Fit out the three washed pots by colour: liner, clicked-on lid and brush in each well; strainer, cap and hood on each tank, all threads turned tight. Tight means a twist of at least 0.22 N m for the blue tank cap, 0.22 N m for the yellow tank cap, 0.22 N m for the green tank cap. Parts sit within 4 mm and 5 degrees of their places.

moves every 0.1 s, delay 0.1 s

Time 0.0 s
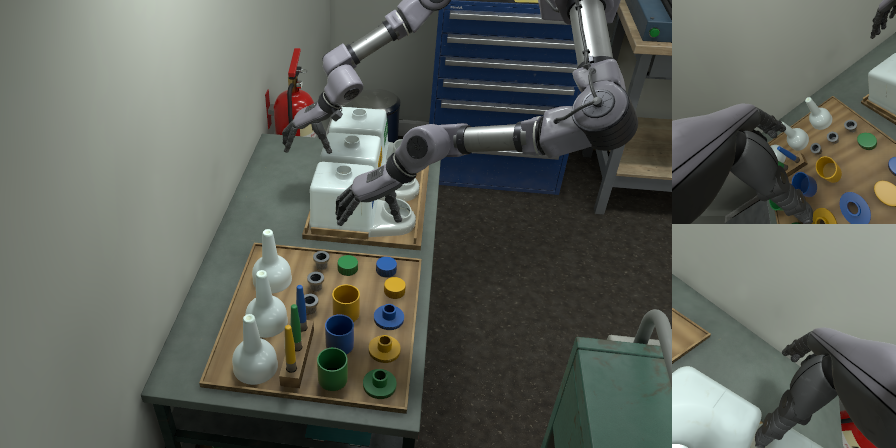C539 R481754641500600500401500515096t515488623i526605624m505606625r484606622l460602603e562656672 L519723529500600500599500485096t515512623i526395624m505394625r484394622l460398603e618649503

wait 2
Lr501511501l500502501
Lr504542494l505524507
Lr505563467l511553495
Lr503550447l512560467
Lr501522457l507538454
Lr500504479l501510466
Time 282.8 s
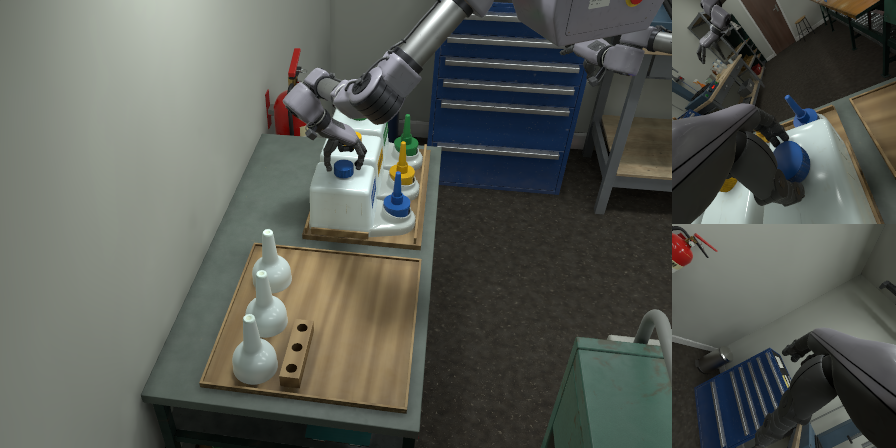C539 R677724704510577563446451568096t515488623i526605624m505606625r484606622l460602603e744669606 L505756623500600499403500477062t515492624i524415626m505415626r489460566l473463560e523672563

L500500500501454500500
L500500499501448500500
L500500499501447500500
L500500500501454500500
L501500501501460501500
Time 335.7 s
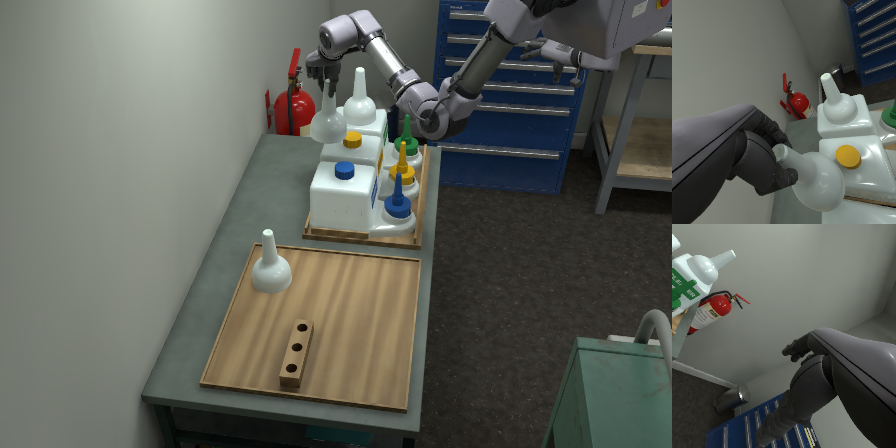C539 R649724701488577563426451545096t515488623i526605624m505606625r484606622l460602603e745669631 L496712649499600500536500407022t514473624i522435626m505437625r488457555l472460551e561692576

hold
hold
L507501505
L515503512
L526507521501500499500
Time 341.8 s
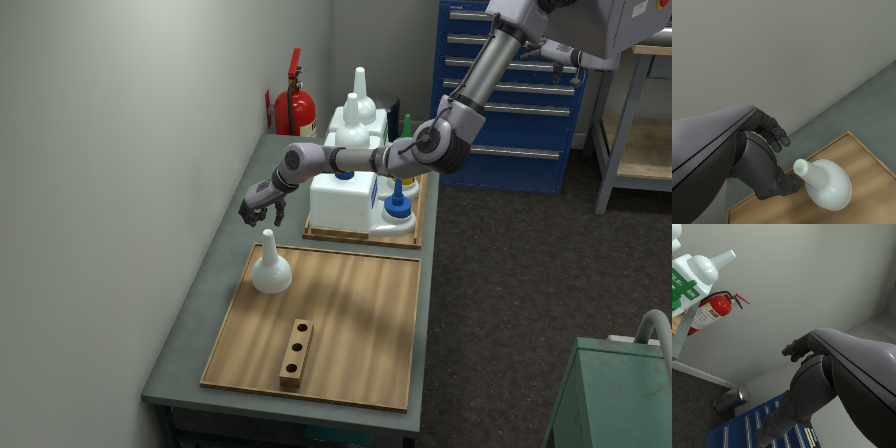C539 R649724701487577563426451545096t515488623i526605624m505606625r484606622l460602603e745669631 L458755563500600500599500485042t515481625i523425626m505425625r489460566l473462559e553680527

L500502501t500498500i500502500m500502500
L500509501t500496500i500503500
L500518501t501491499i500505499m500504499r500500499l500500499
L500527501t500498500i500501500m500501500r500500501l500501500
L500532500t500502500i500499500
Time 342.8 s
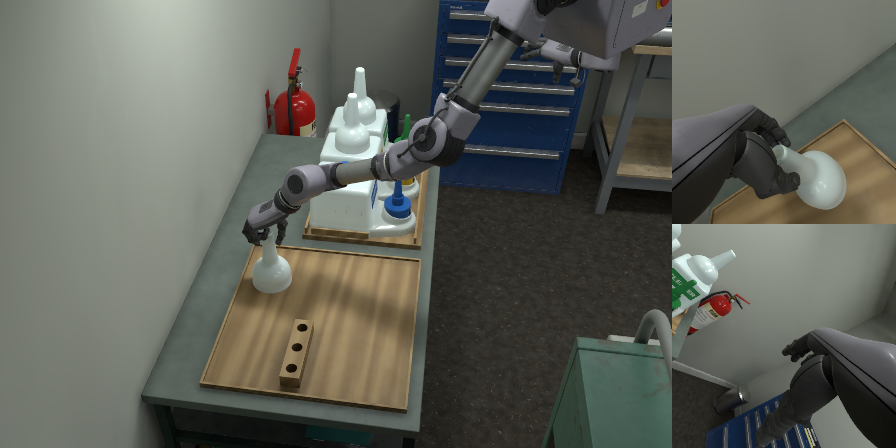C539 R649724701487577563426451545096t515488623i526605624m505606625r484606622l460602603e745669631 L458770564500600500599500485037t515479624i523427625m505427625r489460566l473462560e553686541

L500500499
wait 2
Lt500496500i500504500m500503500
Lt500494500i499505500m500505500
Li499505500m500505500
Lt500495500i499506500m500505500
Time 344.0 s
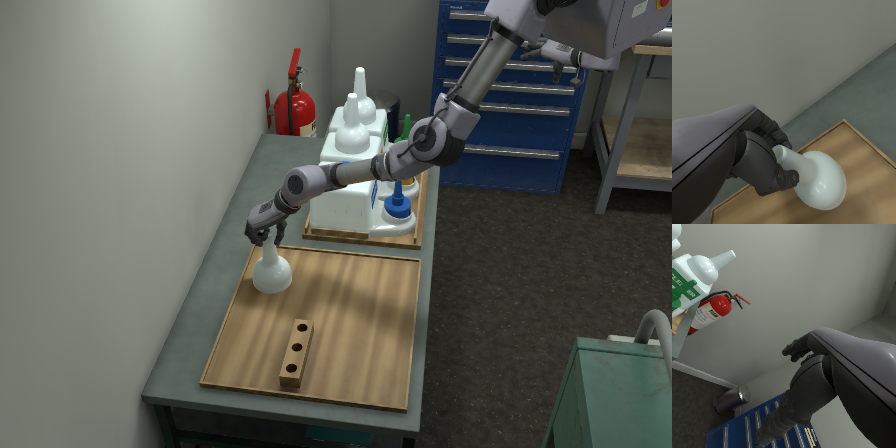C539 R649724701487577563426451545096t515488623i526605624m505606625r484606622l460602603e745669631 L458770563500600500599500485026t515475625i522434626m505435625r489460566l473462560e553686541

Lt501487497r500500497l500500497
L500494500i499507498m500505498r500500497
L500484501r500500497l500500498
L504470505r500500497l500500498
L510459513
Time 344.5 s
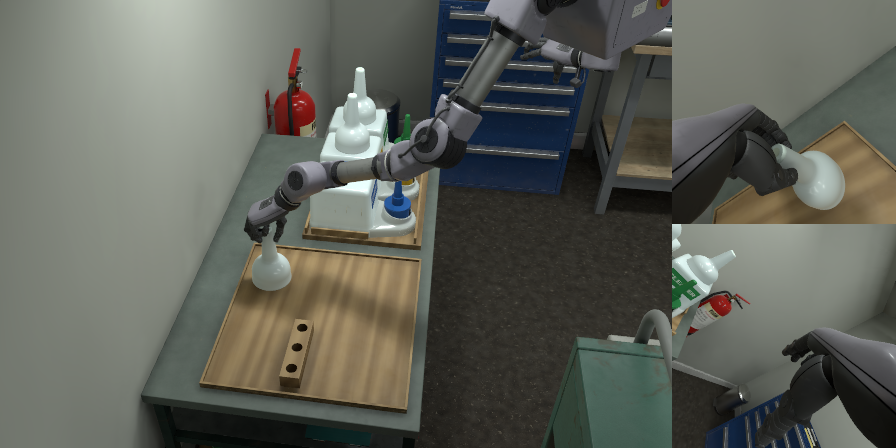C539 R649724701487577563426451545096t515488623i526605624m505606625r484606622l460602603e745669631 L459766564500600500599500485024t514473624i522434625m505434625r489460561l473462556e554685538

L518455521t502487497r500499497l500500498
L522454528t502485496i499508498m500506498l500499498
L525455531t502484496i499509498r500499497l500499498
L527457533r500499498l500499498
L527460533m500507498l500499498
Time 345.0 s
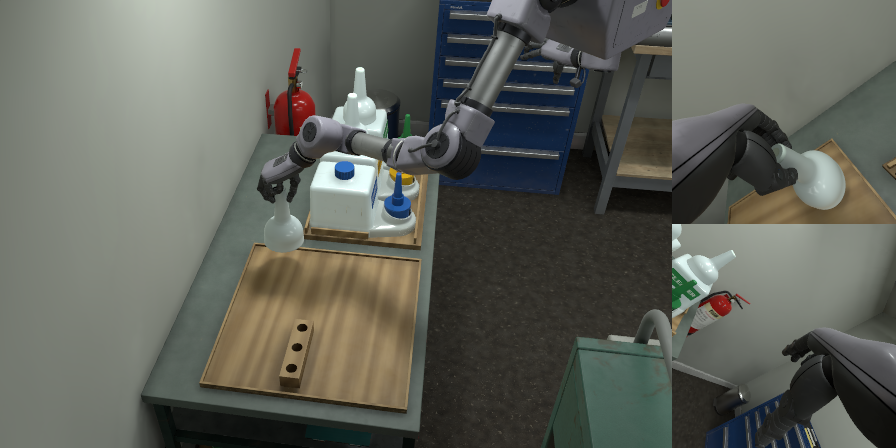C539 R649724701487577563426451545096t515488623i526605624m505606625r484606622l460602603e745669631 L469743576499600500599501485023t515472624i522434625m505434625r488459557l473461553e558681524

L528460535r500499499
L529462537
L530463539
L530465539
L528467537
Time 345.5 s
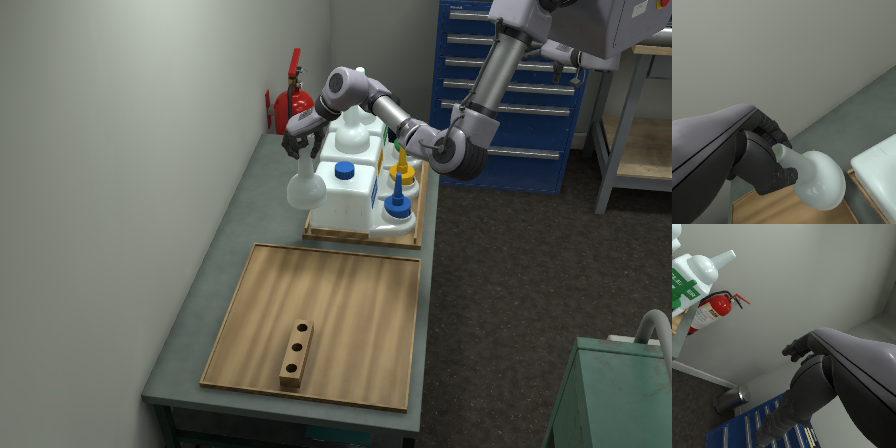C539 R649724701488577563426451545096t515488623i526605624m505606625r484606622l460602603e745669631 L483724594499600500599501485023t515472624i522434626m505435625r488458556l472461551e562685528

L525471533
L519479525
L512487516
L505494507
L501499502
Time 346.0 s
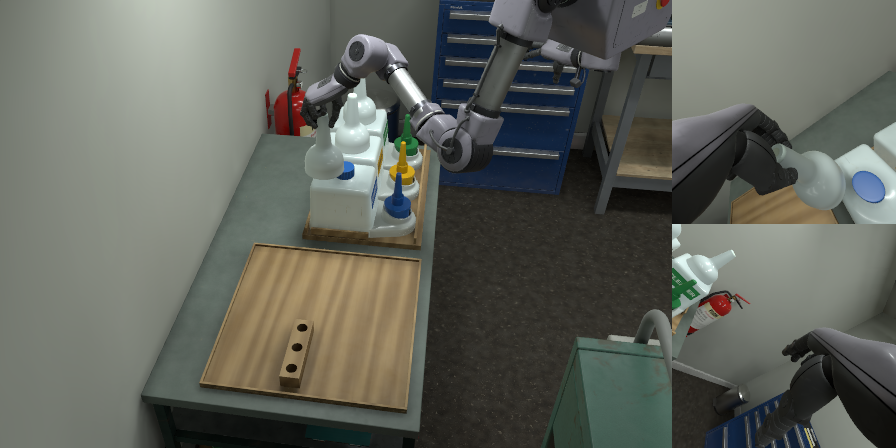C539 R649724701488577563426451545096t515488623i526605624m505606625r484606622l460602603e745669631 L493713607500600500599500485023t515472624i522434626m505435625r488458556l472461551e569694546

hold
hold
hold
L506500507
L513502516
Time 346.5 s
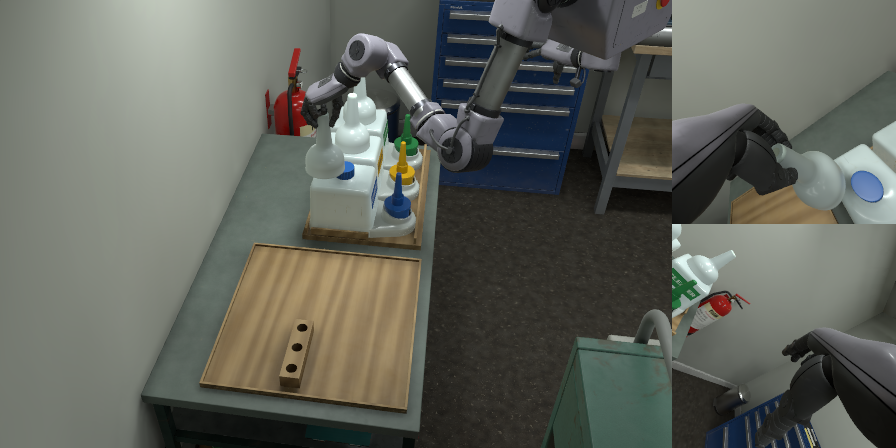C539 R649724701487577563426451545096t515488623i526605624m505606625r484606622l460602603e745669631 L493713607500600500599500485023t515472624i522434626m505435625r488458556l472461551e569695547

L522506527
L527512532500500501500t502487497i499508498m500505498r500499500l500499499
L526520531501500501500t502489497i499507498m500504498
L520527523
L510530511
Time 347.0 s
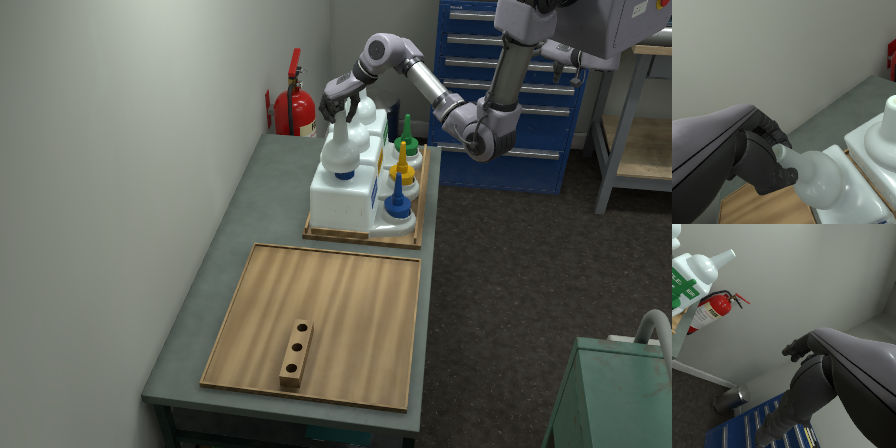C539 R649724701488577563426451545096t515488623i526605624m505606625r484606622l460602603e745669631 L505719621499600501599501485024t515473624i522434626m505434625r488457556l472460550e586700567

L504528504m500504499
L500521500
L499514499
hold
hold
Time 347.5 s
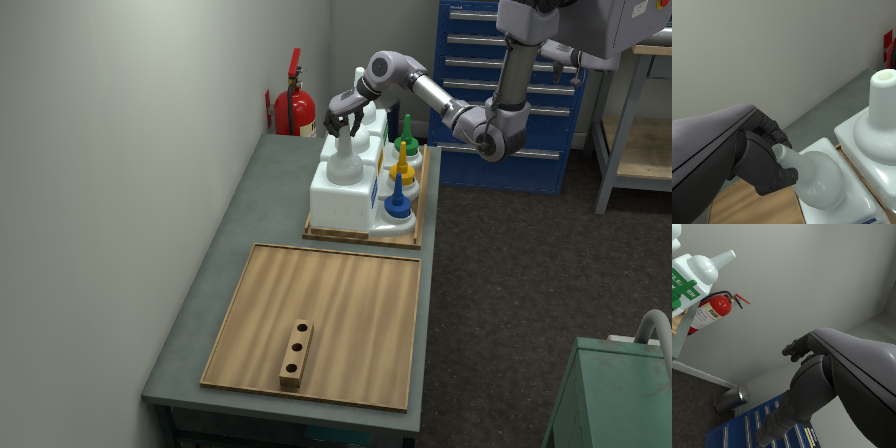C539 R649724701487577563426451545096t515488623i526605624m505606625r484606622l460602603e745669631 L506730623499600501599501485024t515473624i522434626m505434625r488457556l472460550e592700568

L500500500
hold
Lt501492498i500505499m500503499
Lt500497500i500502500m500501500
Lt500501500i500499500m500499500
hold
Li500499500m500499500
Lt500501500i500499500m500499500
Lt500503500i500497500m500497500
Lt500506500i501494500m500494500r500501503l500501503
Lt500504500i500496500m500495500r500503506l501502505
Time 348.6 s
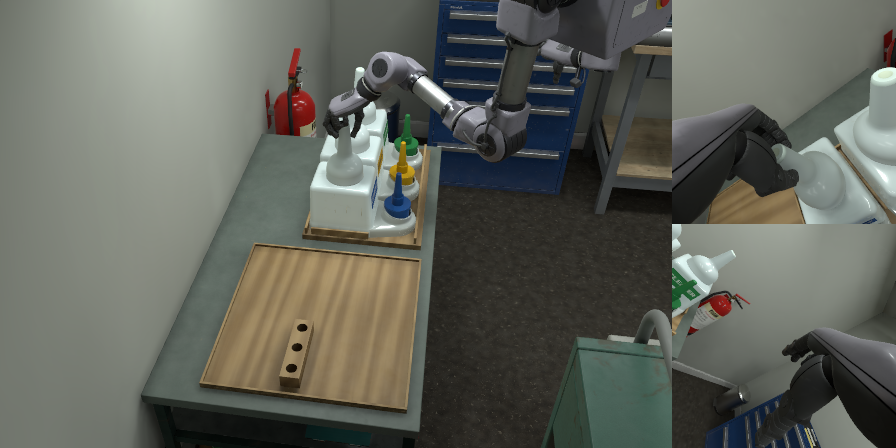C539 R649724701487577563426451545096t515488623i526605624m505606625r484606622l460602603e745669631 L506730623499600501599501485029t515475624i522431626m505432625r488457556l472460550e592700568

Lr500503507l501503506
Lr500502506l500501505
Lr500500504l500500504
hold
hold
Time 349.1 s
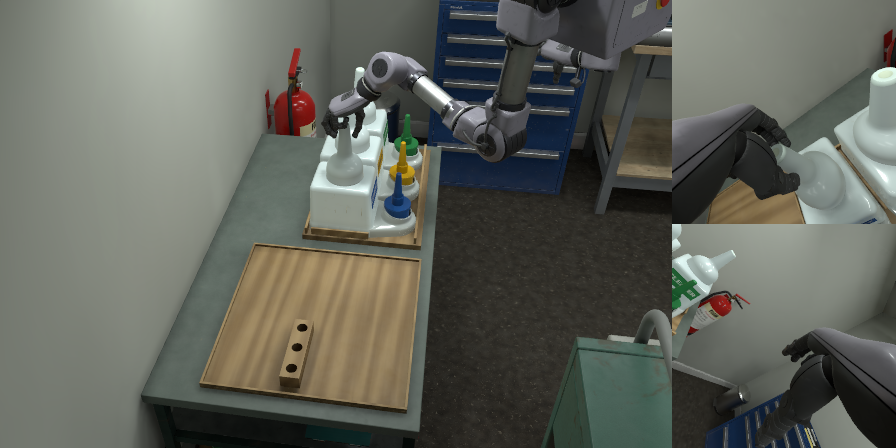C539 R649724701487577563426451545096t515488623i526605624m505606625r484606622l460602603e745669631 L506730623499600501599501485038t515480624i523427626m505427625r489460564l473462558e592700568

L500489500t500503500i500497500m500497500r500500501
L500477500t500506500i501494500m500494500
L500467499t500509500i501491500m500491500
L502465495t501511500i501489500m500490500
L505469481t501511500i501489500m500489500
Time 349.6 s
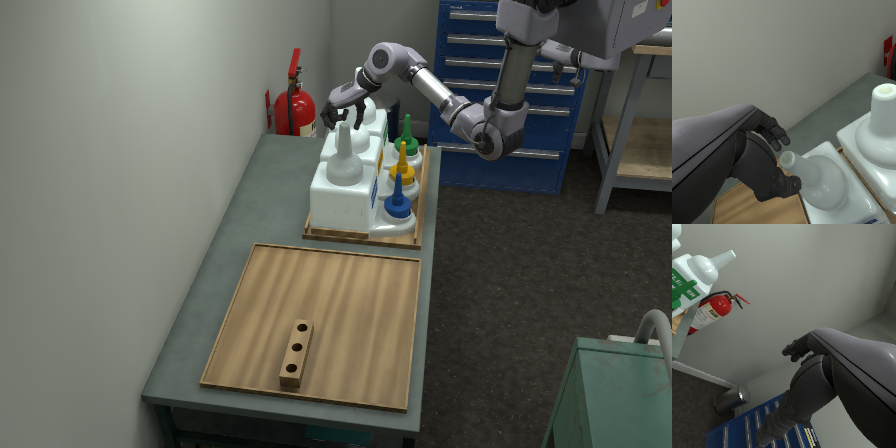C539 R649724701487577563426451545096t515488623i526605624m505606625r484606622l460602603e745669631 L506722623499600501599501485049t514485624i523421626m505421625r489460566l473462559e591700569

L508478467t500512500i501489500m500489500
L512489452t500511500i501489500m500489500
L514497447t500511500i501489500m500489500
L514503445t500511499m500489500
L512506448500500500500i501494499m500492500
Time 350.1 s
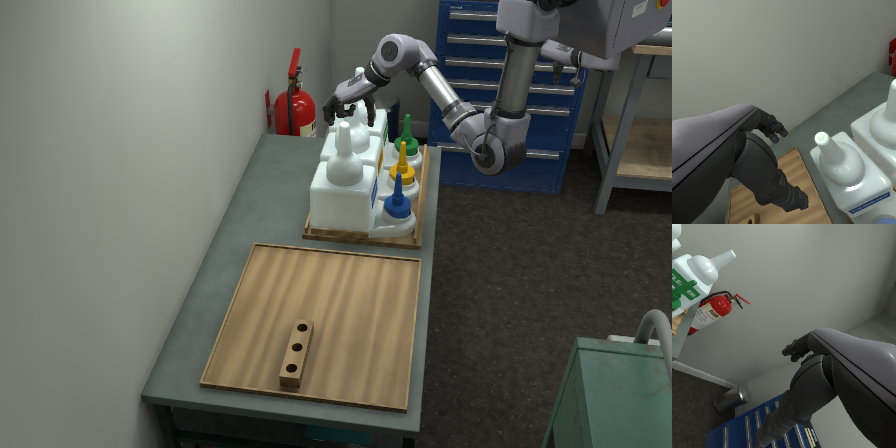C539 R649724701487577563426451545096t515488623i526605624m505606625r484606622l460602603e745668632 L511712605499600501599502485085t515503625i525403626m505404626r489460566l473462559e588699548

L509506460
L507505472
L504503486
Li500499500
hold
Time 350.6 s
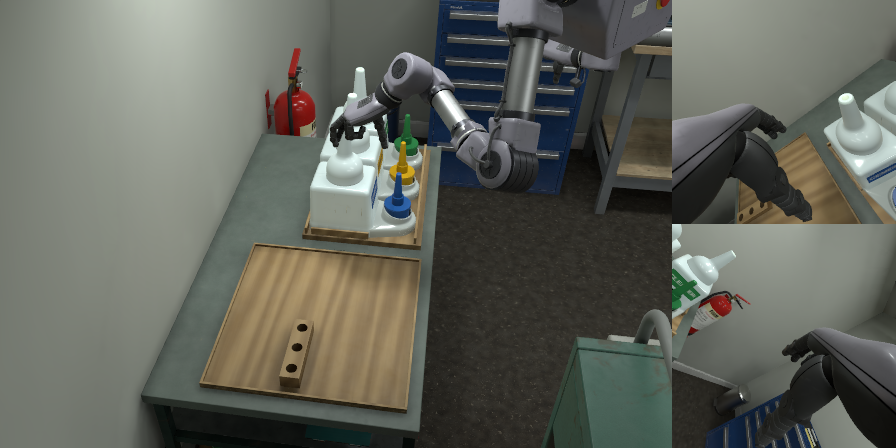C539 R649724701487577563426451545096t515488623i526605624m505606625r484606622l460602603e745668632 L515715586498600501599502485096t515510624i526397625m505396626r489460566l473462559e583683513

hold
hold
hold
hold
hold
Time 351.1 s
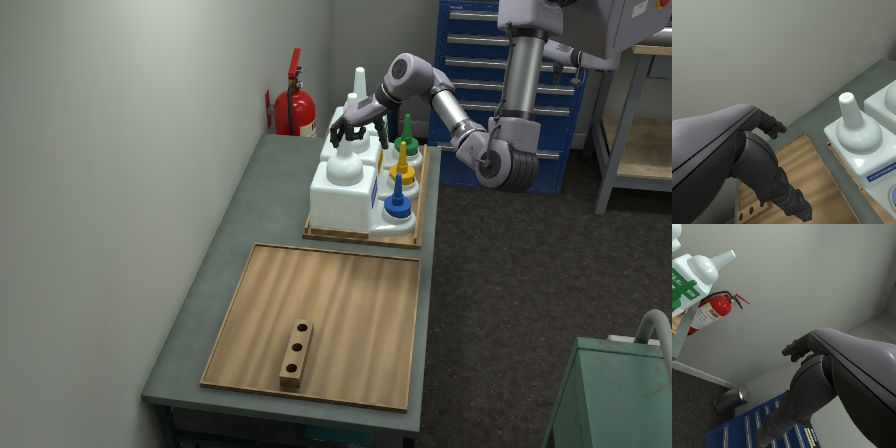C539 R649724701487577563426451545096t515488623i526605624m505606625r484606622l460602603e745669631 L516715587499600501599502485096t515510624i526397625m505396626r489460566l473462559e583683513

hold
hold
hold
hold
hold
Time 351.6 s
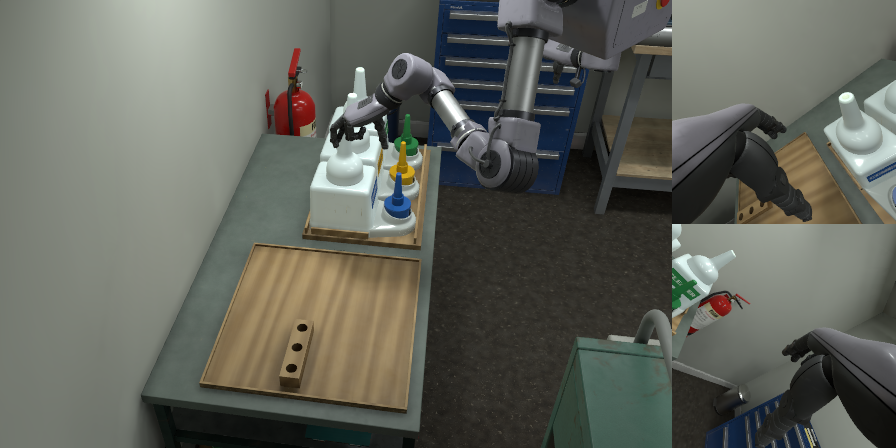C539 R649724701487577563426451545096t515488623i526605624m505606625r484606622l460602603e745669631 L516715587499600501599501485096t515510624i526397625m505396626r489460566l473462559e583683513

done
